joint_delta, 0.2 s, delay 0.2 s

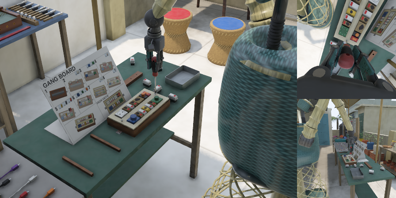R joints 155 7 10 126 -20 -32 114, 584 -179 1021, -1 0 -100, 100 -1 -1, 30. Torso joints 641. Base. Camera -111 1146 1905, 39 -71 -59, -88 -47 -2

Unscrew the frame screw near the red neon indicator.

R511398436497726518805470 B500500500
